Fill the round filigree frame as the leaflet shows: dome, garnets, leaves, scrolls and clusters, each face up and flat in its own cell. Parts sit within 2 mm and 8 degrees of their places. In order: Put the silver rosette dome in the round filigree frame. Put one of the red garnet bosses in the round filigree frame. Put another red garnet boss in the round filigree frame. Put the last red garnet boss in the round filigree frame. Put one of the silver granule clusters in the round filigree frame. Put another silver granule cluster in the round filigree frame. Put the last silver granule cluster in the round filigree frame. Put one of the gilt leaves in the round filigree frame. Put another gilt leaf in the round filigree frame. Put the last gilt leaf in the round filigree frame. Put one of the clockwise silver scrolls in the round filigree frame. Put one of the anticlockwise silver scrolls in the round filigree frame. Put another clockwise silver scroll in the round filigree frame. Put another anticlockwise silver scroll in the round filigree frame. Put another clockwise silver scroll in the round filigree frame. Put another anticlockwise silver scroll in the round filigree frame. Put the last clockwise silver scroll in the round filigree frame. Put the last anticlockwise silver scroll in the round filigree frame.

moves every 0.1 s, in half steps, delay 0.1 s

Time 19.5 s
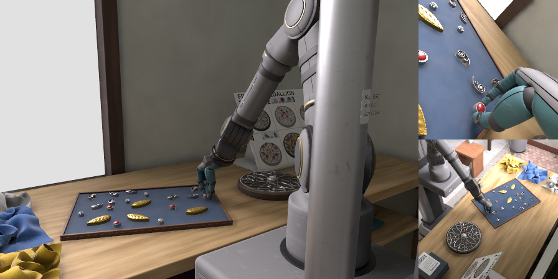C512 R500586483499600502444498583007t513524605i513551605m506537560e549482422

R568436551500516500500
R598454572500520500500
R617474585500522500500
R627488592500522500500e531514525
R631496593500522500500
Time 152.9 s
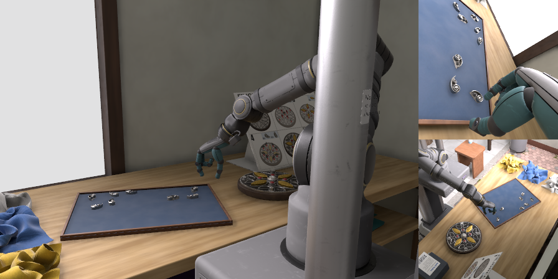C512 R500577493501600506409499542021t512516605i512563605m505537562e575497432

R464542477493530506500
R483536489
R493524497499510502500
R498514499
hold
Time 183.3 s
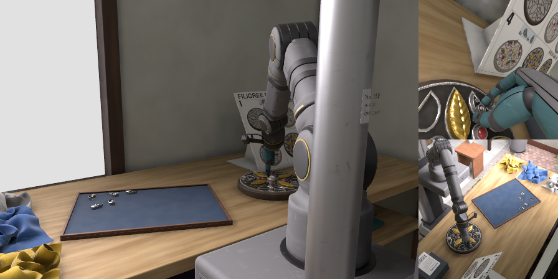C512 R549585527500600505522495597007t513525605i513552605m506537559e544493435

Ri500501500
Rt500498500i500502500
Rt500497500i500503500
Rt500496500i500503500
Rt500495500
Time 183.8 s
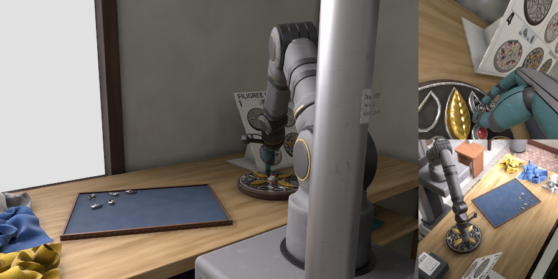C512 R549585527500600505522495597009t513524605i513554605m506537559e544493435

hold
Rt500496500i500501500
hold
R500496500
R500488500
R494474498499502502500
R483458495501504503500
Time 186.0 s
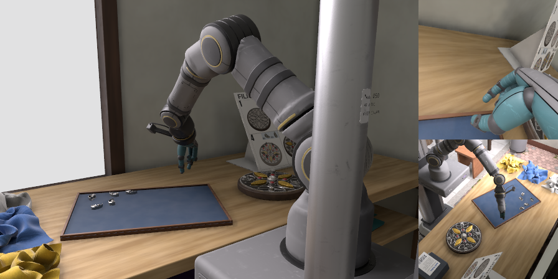C512 R482576506487599511549497587014t513521604i513558605m505536562e511493416

R353500452505518509500
R357504454505516509500
R365514455505516509500
R385528460503514508500
R415544470503512508500
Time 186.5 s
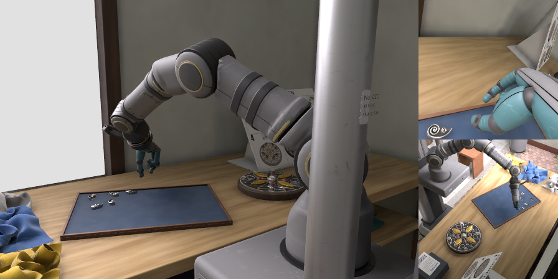C512 R455577498483597516558497581014t513521604i513558605m505536562e501503414

R447548481
R473542491
R488528497501502503500
hold
hold
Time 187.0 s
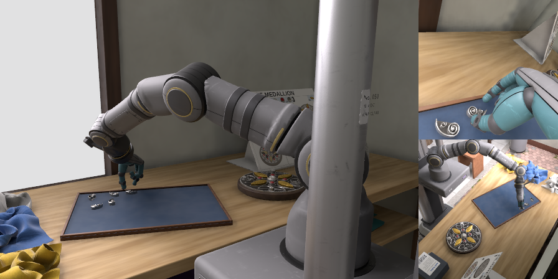C512 R446585495481597518562497578014t513521604i513558605m505536562e495514414

R502502501
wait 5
R504498501
hold
hold
hold
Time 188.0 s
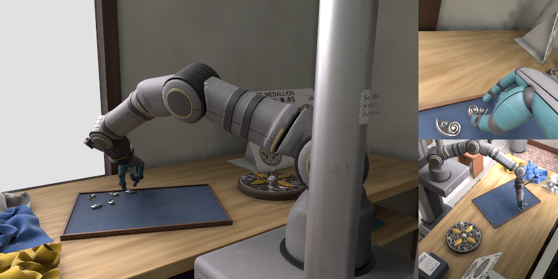C512 R446585495481597518562498578014t513521604i513558605m505536562e495514414

hold
R500502500
R499508502
R497516503
R496520505
R496520505
hold
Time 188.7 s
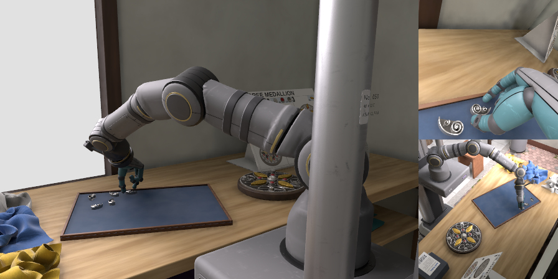C512 R445587495481597518562497578014t513521604i513558605m505536562e494516415

R499508504
hold
R501502503
R502502501
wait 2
Rt500503500i500497500
Rt500505500i500495500
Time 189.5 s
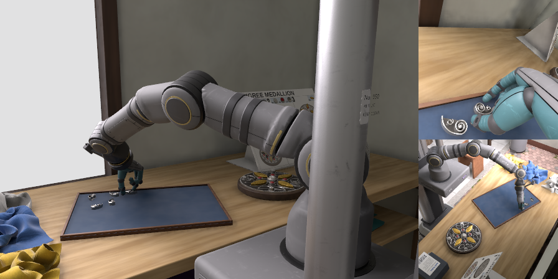C512 R445589495481597518562498578014t513521604i513558605m505536562e494517415

Ri500495500
Rt500505500i500495500
Rt499505500i500496500
Rt499503499i500497499
R501500503i500497499m500500498
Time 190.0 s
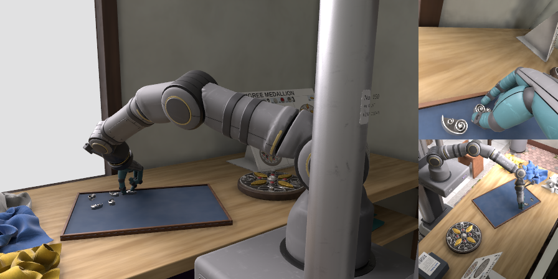C512 R445589495481597518562498578008t513524605i513552606m505537562e494517415

R502494501t500505499i501496499
R504482501m500500498
R507462503m500500498
R517442505500498500500i500496499
R544434513500494500500
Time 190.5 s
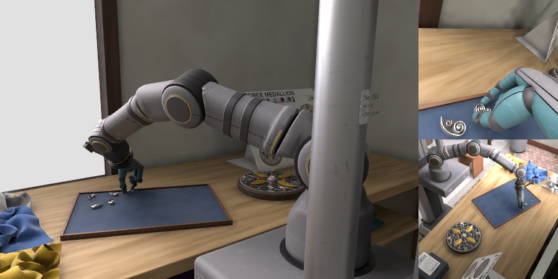C512 R445587495481597518562498578006t513525605i513552606m505537560e494516415

R577436522500492500500
R608454530500490500500
R630472535500490500500
R640488537498488499500
R646496539498488499500
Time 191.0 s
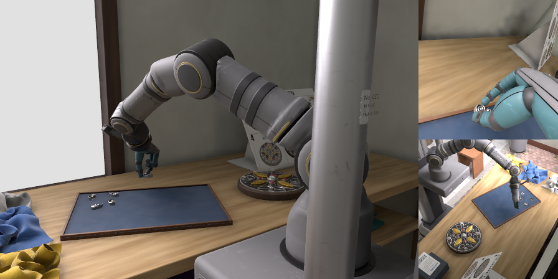C512 R459577499480596517558497581006t513525605i513552606m505537559e501502413

R647498537498488499500
R648500540500490500500
R647500537500490500500
R646500539500490500500
R646498539500488500500
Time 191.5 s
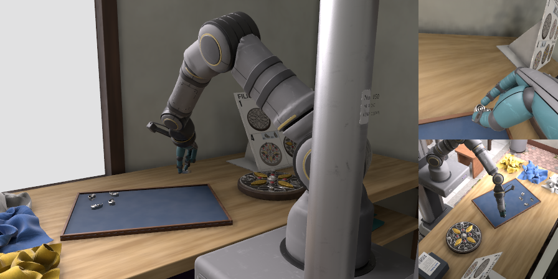C512 R486576507479597516552498585006t513525605i513552606m505537559e512491414

R646498539500488500500
R648498540500488500500
R646500539500488500500
R648498540500488500500
R646498539500488500500
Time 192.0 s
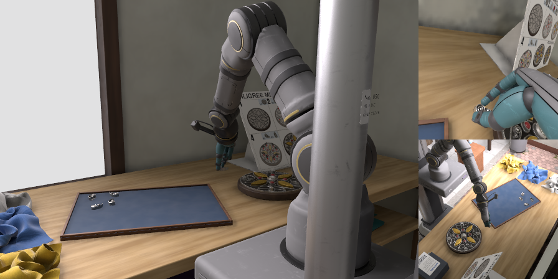C512 R513576514478597514545498589006t513525605i513552606m505537559e525487420

R646498539500488500500
R646500539500490500500
R641500539500490500500
R634504536502490501500
R613514530502490501500
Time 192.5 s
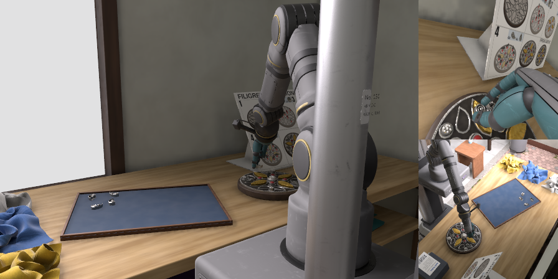C512 R540577521477597511538498592006t513525605i513552606m505537559e546486428

R588524522
R556528516
R529526507500498500500
R512518503
hold
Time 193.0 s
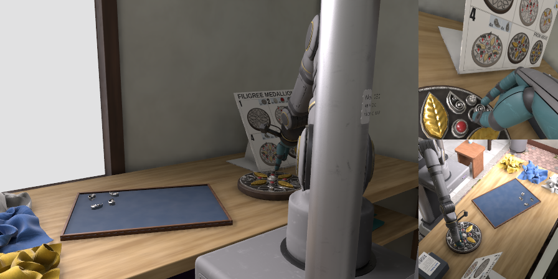C512 R556581525477597511534498594006t513525605i513552606m505537559e561490432

hold
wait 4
R497500501
hold
hold
hold
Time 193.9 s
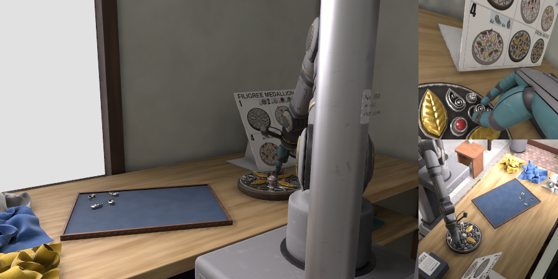C512 R556582526477597511534498594006t513525605i513552606m505537559e561491432

hold
R500500500500498500500
R500502500500496500500
R499504502500490500500
R499504502501486498500
R499508502501482498500
R499510502501484498500
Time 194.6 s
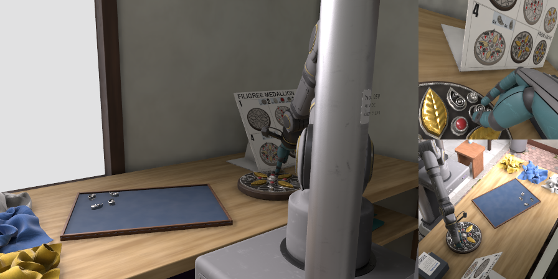C512 R556582526476597510530498595006t513525605i513552606m505537559e563492432

R499514502500488500500
R499512502
R500510500
hold
hold
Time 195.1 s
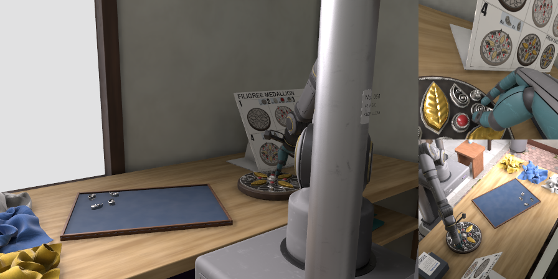C512 R556585526476597508523497597006t513525605i513552606m505537559e568494433

hold
Rt500503499i500497499
Rt500501500i500499500
Rt500499500i500501500
Rt500499500
Rt500498500i500502500
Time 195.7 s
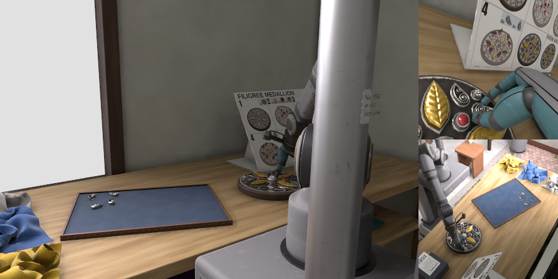C512 R556585526476597508523497597007t513525605i513552606m505537559e568494433

Rt500497500i500503500
Rt500496500i500506500m500500501
Ri500504500m500500502
hold
Rm500500502
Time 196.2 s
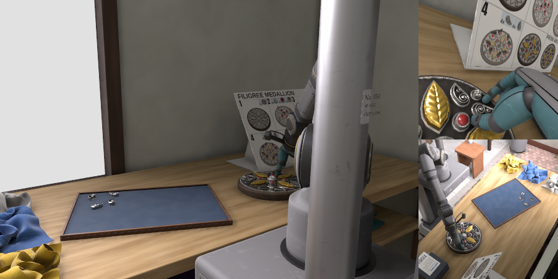C512 R556585526476597508523497597013t513521605i513557606m505537560e568494433

hold
R498492499t500499500
R496482500
R484464496499498497500t500499499
R467452491
R432454481498496495500t500501500e457464478
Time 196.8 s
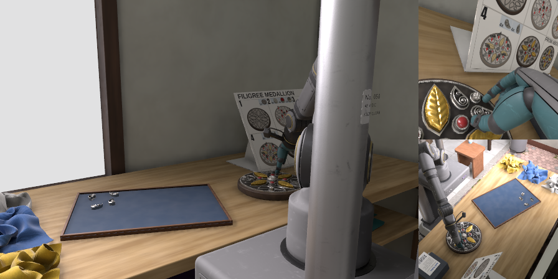C512 R555582526477597508523497597014t513520604i513558606m505537562e568493432

R400464471499494493500
R372478464499492493500
R357488460499492491500
R349494457499492491500
R346496455499492491500
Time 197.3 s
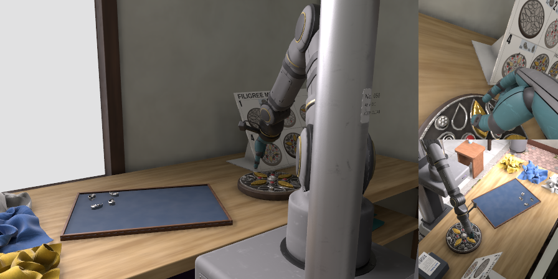C512 R535577520480598506519497598014t513521605i513558606m505537562e555486428

R346498455499492491500
R346498455499492491500
R346498455499492491500
R344498455497492490500e425510477
R344498455499492491500e434514482
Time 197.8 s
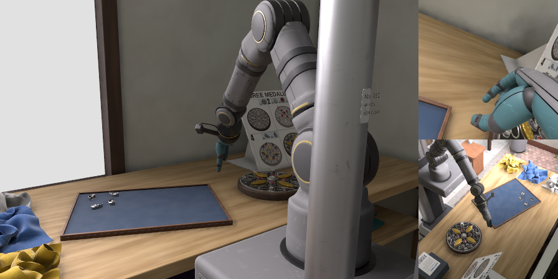C512 R507576511486599505513497599013t513521605i513558606m505537562e534485423

R344500455499492491500e439520486
R346498455499492491500e437524490
R346500454499492491500
R346500454499492491500
R346500454499492493500
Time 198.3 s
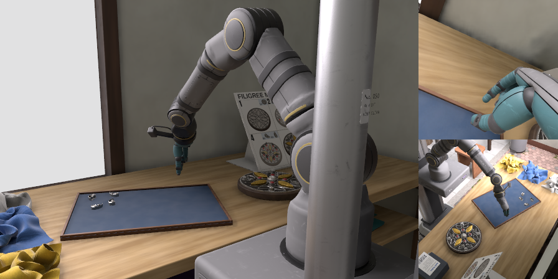C512 R478576503492600503508497600013t513521605i513558606m505537562e522488421

R346500454499490493500
R348500454499490493500
R352508456499492491500
R364518458500492494500
R392534468500494494500
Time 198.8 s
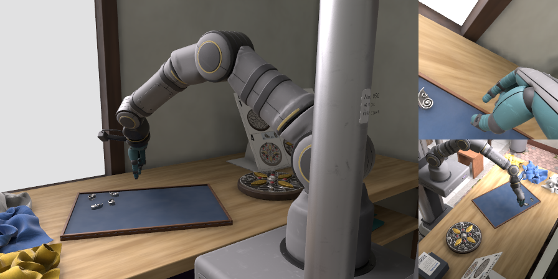C512 R449577494497600502503498600013t513521605i513558606m505537562e509498421

R425546477501494496500
R458546487
R479538494
R492522499500498500500
hold
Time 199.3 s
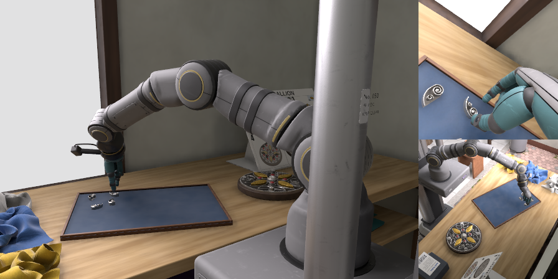C512 R437584491500600503500497600013t513521605i513558606m505537562e500511421

hold
R502500501
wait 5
R504498501
hold
hold
hold
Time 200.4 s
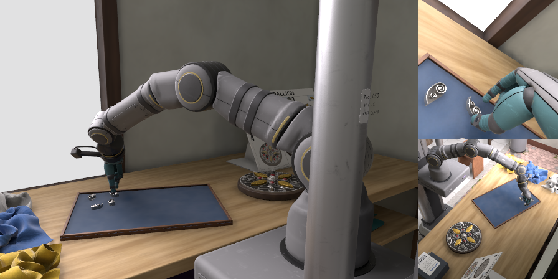C512 R437585491500600502499498600013t513521605i513558606m505537562e500511421

hold
R502508501500502500500
R502516501
R502522501
R500522500500502500500
hold
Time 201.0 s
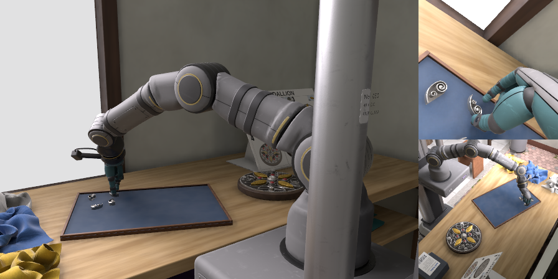C512 R437587491500600502500498600013t513521605i513558606m505537562e500512421

hold
R502502501
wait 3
Rt500503500i500496500
Rt500505500i500494500
Ri500494500
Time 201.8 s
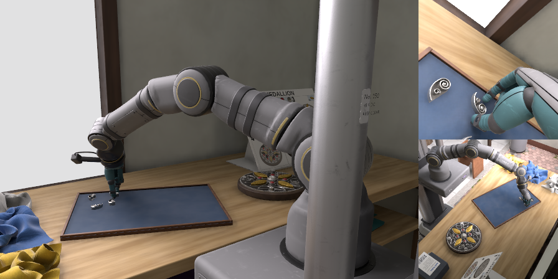C512 R437589491500600502501498600013t513521605i513557606m505537562e499513421

Rt500506500i500495500
Rt500504499i500496499
Rm500500499
Rt500505499i501495499m500500498
R502492501
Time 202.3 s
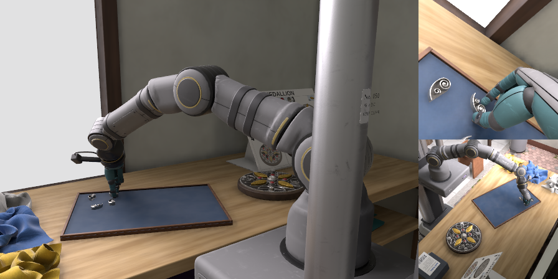C512 R437589490500600502501498600007t513524605i513551606m505537562e499513421

R502482501500502500500m500500498
R507460503500510500500
R517442505500518500500
R548434509500530500500
R581436513500540500500t501504499i500497499
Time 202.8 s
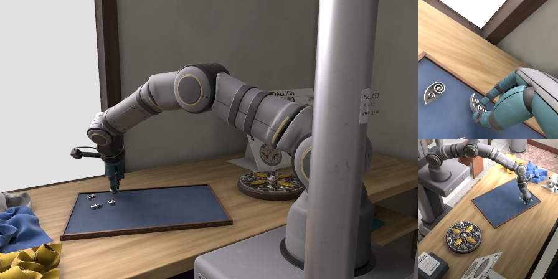C512 R437585491500600502504498600006t512525605i513551606m505537559e500512421

R614454517500548500500t501503499
R636472522500552500500m500500501
R647488525500554500500
R653494527500556500500t500504499i500496499e542454504
R654498525500556500500t500505499e542462508
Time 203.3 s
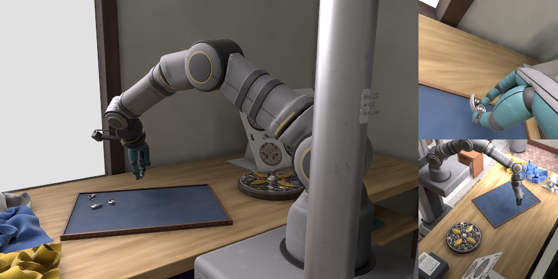C512 R457576494500600502532498595007t513525605i513551606m505537560e505501419

R654500525499556497500m500500499
R654500525499556497500i501496499
R654500525499556497500
R654498525500556500500
R652500524500556500500
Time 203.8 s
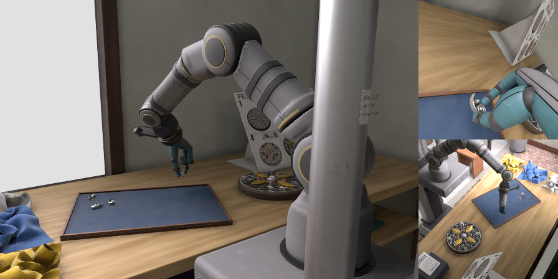C512 R485576499501600502564498577006t513525605i513551606m505537559e513494420

R652498524500556500500
R654500525498556499500
R654498525498556499500
R652500524498554499500
R652500524501554498500
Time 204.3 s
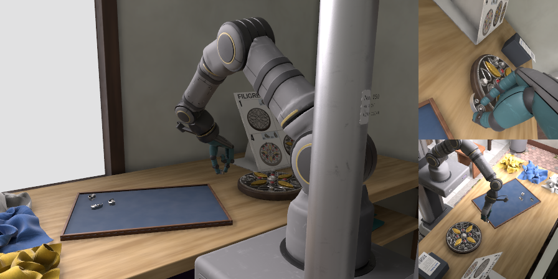C512 R514576503502600501587498549006t513525605i513551606m505537559e519493424

R651500526501554498500
R651500526501556498500
R651498526500556500500
R647502525500554500500
R638506521500550500500
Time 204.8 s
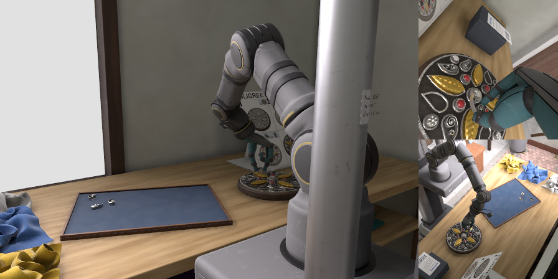C512 R543576508502600500599498515006t513525605i513551606m505537559e526496432

R615518518500542500500
R590526512501536498500
R555530509
R528526505501514498500
R512518503
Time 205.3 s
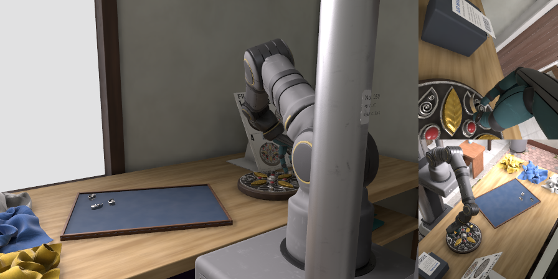C512 R564579511503600500599497487006t513525605i513551606m505537559e532503440

R504510501500502500500
hold
hold
hold
hold
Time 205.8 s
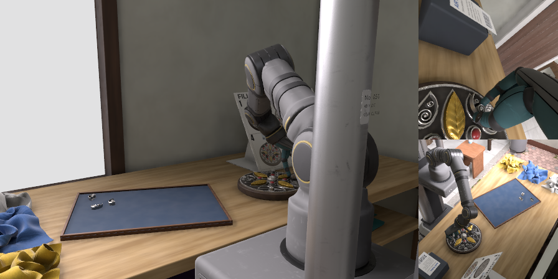C512 R565582512503600499599497484006t513525605i513551606m505537559e533505441

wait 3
R498500499
hold
hold
R500500500500502500500
R501502498500506500500
R503506499501510498500
R503510499501514496500
R503514499
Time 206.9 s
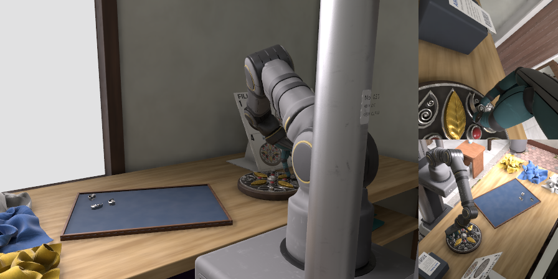C512 R565582511503600500598497482006t513525605i513551606m505537559e533505442

R500514500503508499500
R501512498
R500506500
hold
hold
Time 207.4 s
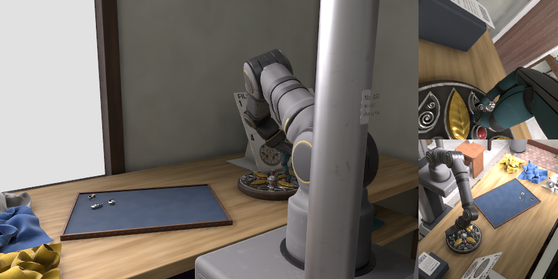C512 R565585511504600500597496477006t513525605i513551606m505537559e532507443

Rt501503499i500496499
Rt500501500i500499500
Rt500499500i500501500
Rt500498500i500501500
Rt500498500i500502500
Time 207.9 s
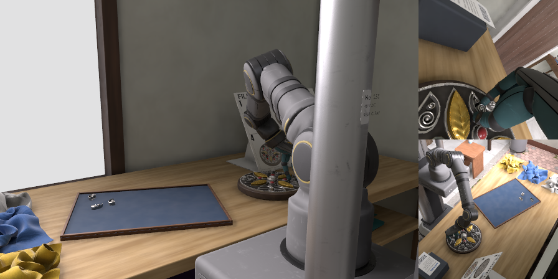C512 R565585511504600501597496477007t513525605i513552606m505537559e532507443

Rt500497500i500503500
Rt500495500i500507499m500500501
Rt500497500i500505499
Rt500499500m500500502
Ri499500500
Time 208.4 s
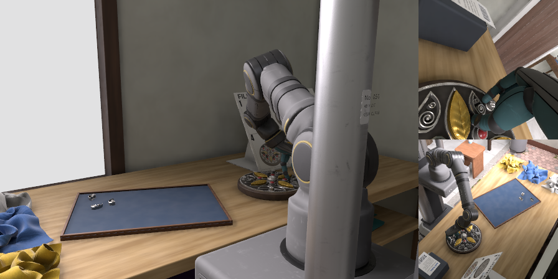C512 R565585511504600501597496477014t513521605i513558605m505537560e532507443

R500498500
R500492500m500500501
R498482499500498500500i500499500
R491466496500492500500e503472486
R478456491500482500500
R448456484500472500500
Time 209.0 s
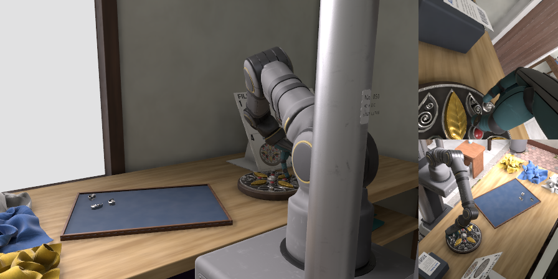C512 R565582511504600501598496479014t513521605i513558605m505537562e533506442

R420464474500462500500
R395476467498454499500
R382488461498450499500
R376494459497448501500
R374498460499446502500
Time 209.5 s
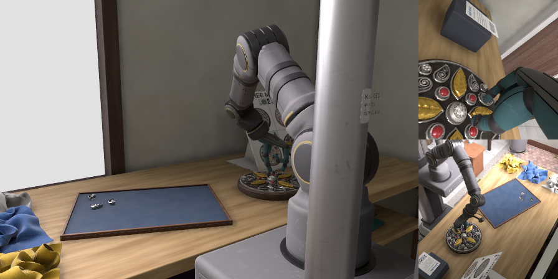C512 R549576506504600502600496505014t513521605i513558605m505537562e528496433

R374500460499446502500
R372500459500446500500
R373500458500448500500
R373500458498448499500
R374500458497446501500
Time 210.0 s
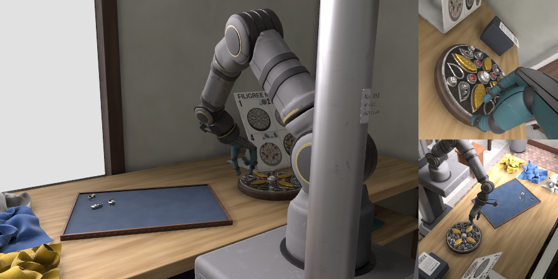C512 R525576498503600503592496539014t513521605i513558605m505537562e522489422

R374500460497446501500
R374500460499446502500
R374500460500448500500
R374500460500448500500
R374498460500448500500
